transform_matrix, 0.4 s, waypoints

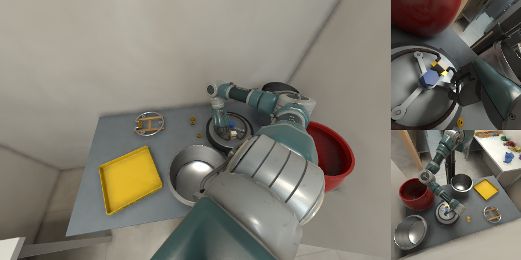R 284 -470 98, 0 0 -100, -86 52 0, 17, tips 15 31 125, 24 63 125, 7 64 126, -10 41 66, -21 39 60. Base. Head -48 56. Camera 99 -59 733, 37 -41 -83, -74 -67 0
matrix: -0.517 -0.856 0.000 0.284 -0.856 0.517 -0.004 -0.470 0.003 -0.002 -1.000 0.098; gripper: 0.017; thumb: 0.015 0.031 0.125; index: 0.024 0.063 0.125; middle: 0.007 0.064 0.126; ring: -0.010 0.041 0.066; little: -0.021 0.039 0.060
base: 0.000 0.000 0.000
head: -0.838 0.976

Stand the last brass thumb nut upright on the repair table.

matrix: -0.521 -0.853 -0.001 0.287 -0.853 0.521 -0.005 -0.469 0.005 -0.002 -1.000 0.114; gripper: 0.036; thumb: 0.015 0.020 0.125; index: 0.024 0.073 0.125; middle: 0.006 0.075 0.126; ring: -0.010 0.041 0.065; little: -0.021 0.039 0.059
head: -0.837 0.976
